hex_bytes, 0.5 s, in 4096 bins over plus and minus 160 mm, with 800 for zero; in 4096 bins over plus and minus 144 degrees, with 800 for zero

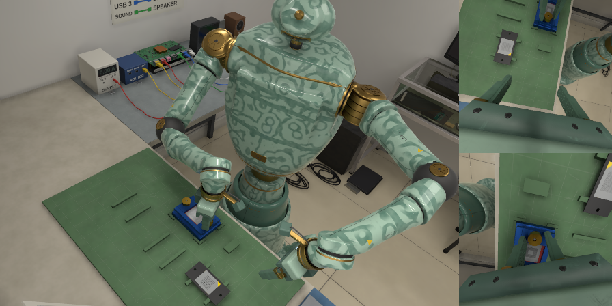R 54 873 646, 0 100 0, -32 0 -95, 37. L 226 793 477, -36 87 35, 69 -1 73, 93. Base. Camera 935, 9 68 73, 99 -13 0

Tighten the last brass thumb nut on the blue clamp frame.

7F97FB7FA802801914FFF800800800800800800270800800800
